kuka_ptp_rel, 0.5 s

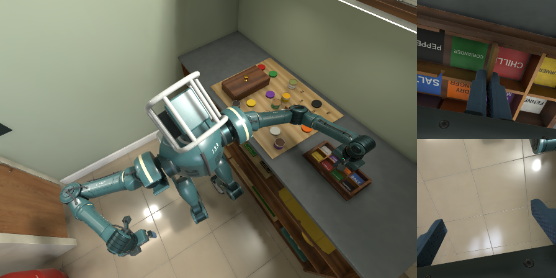R joints 95 111 -89 139 -87 96 -152, 230 -405 33, -1 -1 -100, 0 100 -1, 110. L joints 48 73 -27 83 73 -109 90, 424 542 58, 1 2 -100, -100 1 -1, 4. Torso joints 267. Base. Camera 450 -91 947, -48 19 -86, 51 86 -10

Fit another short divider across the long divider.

L: PTP_REL {A1 -0.38, A2 -0.14, A3 0.21, A4 -1.06, A5 0.96, A6 0.31, A7 -0.59}
L: GRIP(0.0)
